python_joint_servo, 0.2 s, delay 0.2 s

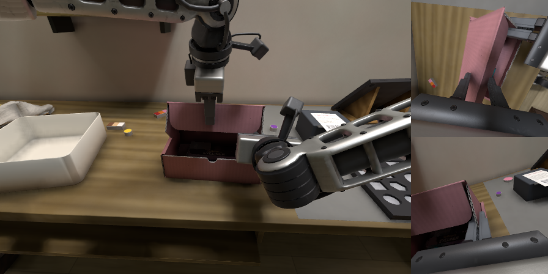R joints 117 26 -123 128 -154 85 121, 507 -97 97, 95 -5 -31, -6 -100 -2, 2. L joints 128 11 -112 80 -68 77 -28, 510 16 156, 32 0 -95, -95 1 -32, 38. Torso joints 234. Base. Head 3 32. Camera 129 5 329, 85 5 -53, 6 -100 0
right.servo_j([2.038, 0.458, -2.147, 2.231, -2.685, 1.491, 2.120])
right.gripper.move(0.002)
left.servo_j([2.230, 0.188, -1.947, 1.397, -1.182, 1.338, -0.480])
left.gripper.move(0.038)
torso.move(0.234)
base.move(0.000, 0.000, 0.000)
head.move(0.058, 0.561)

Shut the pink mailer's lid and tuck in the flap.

right.servo_j([2.041, 0.471, -2.149, 2.241, -2.698, 1.474, 2.121])
right.gripper.move(0.018)
left.servo_j([2.232, 0.189, -1.951, 1.403, -1.192, 1.325, -0.469])
left.gripper.move(0.031)
head.move(0.055, 0.562)
